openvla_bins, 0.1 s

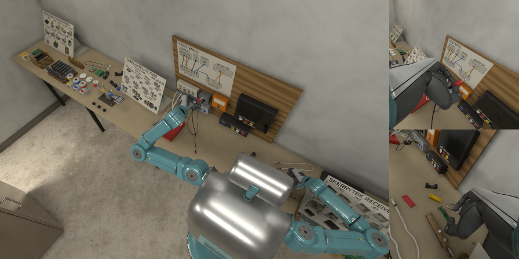R 537 289 1273, -22 53 82, 11 -82 56, 10, tips 18 29 106, 18 65 108, 6 43 74. L 21 -138 1123, 77 -3 64, 46 72 -52, 0, tips 18 -35 106, 19 -56 108, 7 -46 63. Base. Camera 1418, 1 -54 -84

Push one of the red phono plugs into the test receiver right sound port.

128 128 128 128 128 128 27 128 128 128 128 128 128 128 128 128 128 128 128 128 128 128 0 128 128 128 128 128 128 128 128 128 128 129 128
